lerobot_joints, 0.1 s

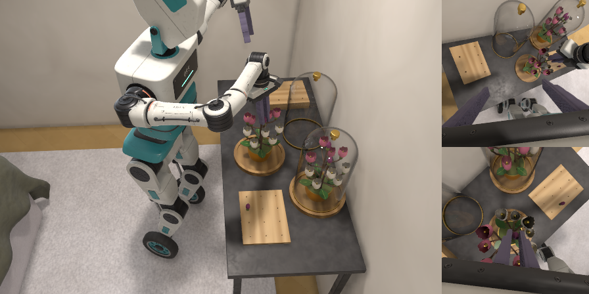R joints 100 -2 -90 85 -91 96 -65, 439 61 258, 18 -10 -98, -48 -88 0, 16. L joints 117 91 -59 126 126 -108 63, 281 325 445, 33 -27 -90, 18 -92 34, 128. Torso joints 386. Base. Camera 677 -1008 1336, -24 61 -75, 93 36 -1
{"right_j1.pos": 99.7, "right_j2.pos": -1.9, "right_j3.pos": -89.6, "right_j4.pos": 84.7, "right_j5.pos": -91.3, "right_j6.pos": 96.1, "right_j7.pos": -65.4, "right_grip.pos": 13, "left_j1.pos": 116.5, "left_j2.pos": 91.0, "left_j3.pos": -59.3, "left_j4.pos": 126.2, "left_j5.pos": 126.2, "left_j6.pos": -108.4, "left_j7.pos": 63.1, "left_grip.pos": 100, "t1.pos": 385.6, "forward.pos": 0.0, "left.pos": 0.0, "turn_left.pos": 0.0}

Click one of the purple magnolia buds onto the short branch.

{"right_j1.pos": 98.9, "right_j2.pos": -1.9, "right_j3.pos": -90.3, "right_j4.pos": 84.6, "right_j5.pos": -91.8, "right_j6.pos": 95.4, "right_j7.pos": -65.4, "right_grip.pos": 10, "left_j1.pos": 116.4, "left_j2.pos": 90.9, "left_j3.pos": -59.4, "left_j4.pos": 126.0, "left_j5.pos": 126.1, "left_j6.pos": -108.3, "left_j7.pos": 63.0, "left_grip.pos": 100, "t1.pos": 385.3, "forward.pos": 0.0, "left.pos": 0.0, "turn_left.pos": 0.0}
